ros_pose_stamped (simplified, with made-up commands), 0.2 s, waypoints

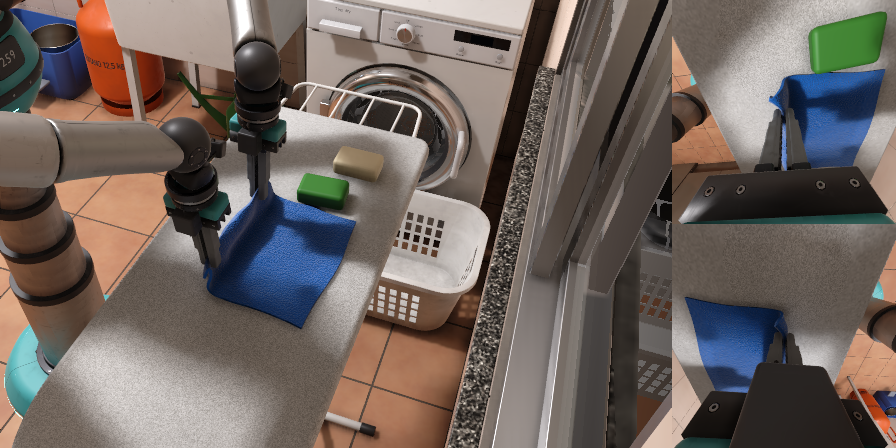R 420 -71 934, 1 8 -100, -100 3 -1, 5. L 427 94 933, -1 -9 -100, 100 -3 0, 5. Camera 798 -654 1685, -21 68 -71, 94 33 3
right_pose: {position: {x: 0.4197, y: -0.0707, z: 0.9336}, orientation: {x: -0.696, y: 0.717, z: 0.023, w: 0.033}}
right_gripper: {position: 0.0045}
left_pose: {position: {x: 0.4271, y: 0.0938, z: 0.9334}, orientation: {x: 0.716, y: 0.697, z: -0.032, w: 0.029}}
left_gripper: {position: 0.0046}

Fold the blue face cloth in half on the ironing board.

right_pose: {position: {x: 0.4545, y: -0.0713, z: 0.9545}, orientation: {x: -0.696, y: 0.716, z: 0.018, w: 0.039}}
right_gripper: {position: 0.0000}
left_pose: {position: {x: 0.4600, y: 0.0922, z: 0.9544}, orientation: {x: 0.716, y: 0.697, z: -0.029, w: 0.038}}
left_gripper: {position: 0.0000}
